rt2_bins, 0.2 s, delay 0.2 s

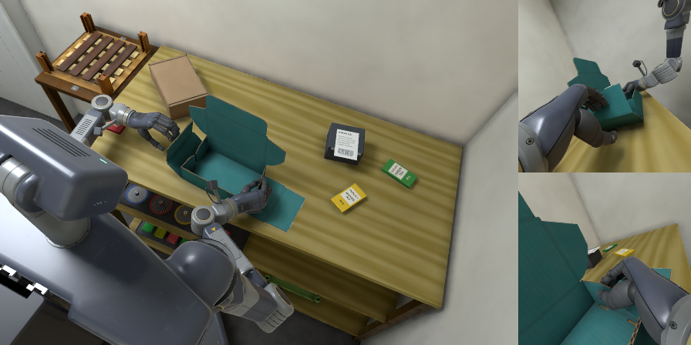R 503 -158 48, 92 8 -39, 19 -95 25, 0, tips 15 40 123, 21 53 126, 4 49 123, -12 47 122, -28 49 109. L 475 170 75, -6 -78 -63, -21 62 -75, 56, tips 15 -11 124, 21 -83 125, 4 -83 125, -12 -83 122, -27 -86 109. Base. Camera -66 -346 1053, 50 18 -85, 43 -90 7

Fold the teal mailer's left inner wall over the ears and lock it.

0 128 128 128 128 128 128 255 128 128 128 128 128 128 128 128 128 128 128 128 128 128 128 129 106 133 129 117 116 104 128 128 128 128 128 128 128 128 128 128 128 128 128 128 128 128 128 128
